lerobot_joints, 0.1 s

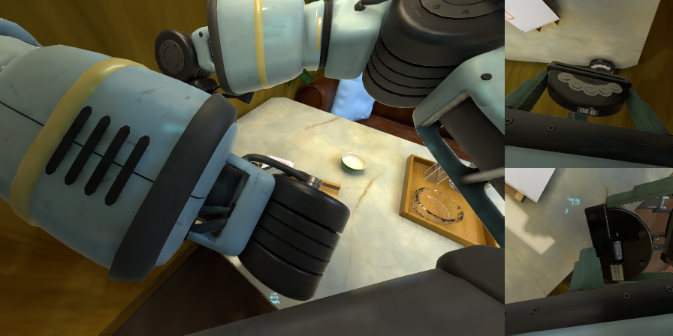R joints 147 2 -111 72 136 -98 -42, 472 -3 175, -40 -14 -90, -88 -23 43, 0. L joints 151 -2 -101 122 73 -103 -42, 425 -16 182, 74 20 -65, -27 96 -2, 107. Torso joints 294. Base. Head -12 49. Camera 225 -16 452, 65 -13 -75, -20 -98 0
{"right_j1.pos": 146.7, "right_j2.pos": 1.7, "right_j3.pos": -111.0, "right_j4.pos": 71.9, "right_j5.pos": 135.6, "right_j6.pos": -97.6, "right_j7.pos": -42.4, "right_grip.pos": 0, "left_j1.pos": 150.6, "left_j2.pos": -2.4, "left_j3.pos": -101.0, "left_j4.pos": 122.2, "left_j5.pos": 72.7, "left_j6.pos": -102.8, "left_j7.pos": -41.9, "left_grip.pos": 97, "t1.pos": 294.4, "forward.pos": 0.0, "left.pos": 0.0, "turn_left.pos": 0.0, "pan.pos": -11.5, "tilt.pos": 48.7}

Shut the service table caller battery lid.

{"right_j1.pos": 147.5, "right_j2.pos": 2.7, "right_j3.pos": -110.4, "right_j4.pos": 74.3, "right_j5.pos": 136.0, "right_j6.pos": -97.3, "right_j7.pos": -41.1, "right_grip.pos": 0, "left_j1.pos": 150.7, "left_j2.pos": -2.5, "left_j3.pos": -101.1, "left_j4.pos": 122.2, "left_j5.pos": 72.5, "left_j6.pos": -103.0, "left_j7.pos": -41.9, "left_grip.pos": 88, "t1.pos": 294.4, "forward.pos": -0.1, "left.pos": -0.1, "turn_left.pos": 0.0, "pan.pos": -11.5, "tilt.pos": 48.7}
